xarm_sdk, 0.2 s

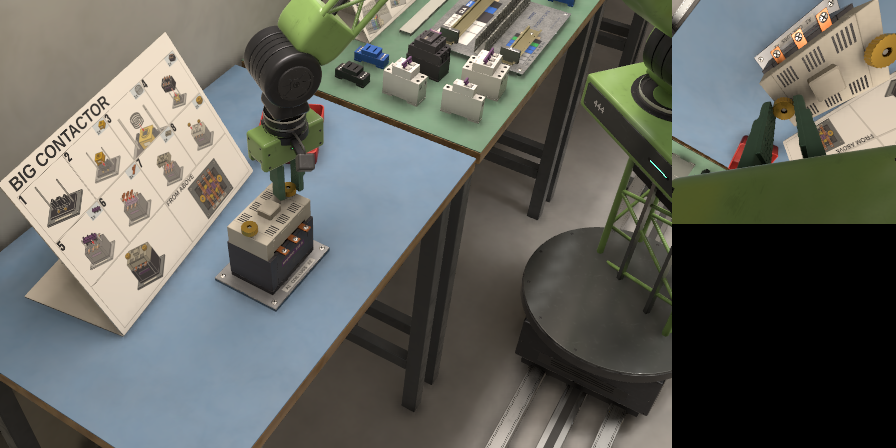R 900 97 126, 0 0 -100, 95 32 0, 25. Base. Camera 1154 1017 1024, -24 -66 -71, -94 34 1
arm.set_servo_cartesian([900.0, 96.6, 126.1, 179.9, -0.2, 108.5])
arm.set_gripper_position(201)
base.move(0.0, 0.0, 0.0)

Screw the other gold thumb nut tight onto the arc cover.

arm.set_servo_cartesian([899.9, 96.5, 126.3, 179.9, -0.2, 88.0])
arm.set_gripper_position(127)
base.move(0.0, -0.1, 0.0)
